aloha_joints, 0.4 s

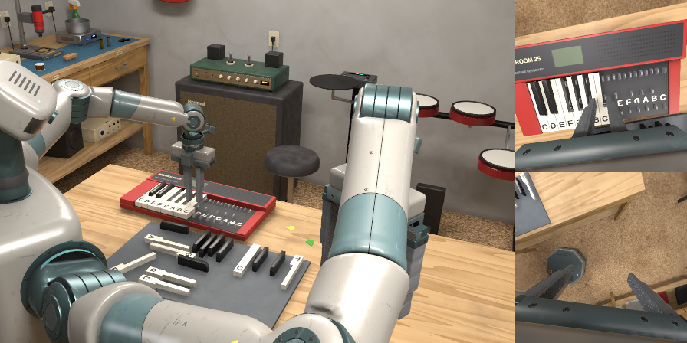R joints 165 72 -128 110 -58 115 -142, 389 -479 1272, 0 0 -100, 0 -100 0, 128. L joints 100 49 -113 78 -80 76 53, 685 424 926, 0 0 -100, 44 -90 0, 24. Torso joints 709. Base. Camera -162 -900 1776, 57 69 -44, 78 -63 2
[1.743, 0.854, -1.978, 1.362, -1.399, 1.320, 0.921, 0.19, 2.876, 1.251, -2.232, 1.912, -1.019, 2.014, -2.485, 1.00, 0.709, 0.000, 0.000, 0.000]

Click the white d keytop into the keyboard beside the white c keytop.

[1.791, 0.895, -1.969, 1.607, -1.440, 1.337, 0.852, 0.19, 2.877, 1.253, -2.232, 1.913, -1.019, 2.013, -2.485, 1.00, 0.710, 0.000, 0.000, 0.001]
